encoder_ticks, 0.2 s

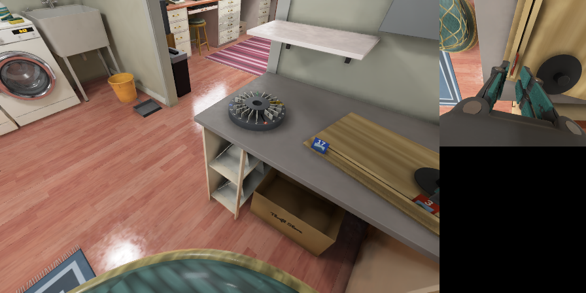R joints 111 61 84 122 104 95 -9, 616 -262 852, 1 0 -100, 94 -35 1, 24. Torso joints 394. Camera 138 45 1247, 58 40 -71, 56 -83 -1
3308,2747,3005,3439,3226,3126,1948,24,394

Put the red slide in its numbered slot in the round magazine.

3305,2746,3002,3440,3222,3123,1949,24,394
